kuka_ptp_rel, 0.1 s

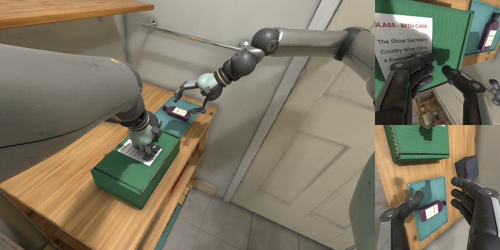R joints 101 85 -105 127 -47 -14 119, 543 -330 170, 61 24 -75, 77 3 64, 49, tips 0 -34 145, 23 33 147, 0 33 147, -23 33 147. L joints 102 1 -119 78 -33 19 -89, 567 -171 105, 3 -48 -88, 4 -87 48, 13, tips 0 17 145, 23 -13 146, 0 -14 146, -23 -14 146. Torso joints 707. Base. Camera 327 171 522, 28 -72 -63, -88 -45 13

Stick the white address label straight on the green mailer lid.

R: GRIP(49.4)
L: PTP_REL {A1 0.32, A2 1.74, A3 -0.22, A4 1.68, A5 0.14, A6 -0.30, A7 -0.47}
L: GRIP(15.0)
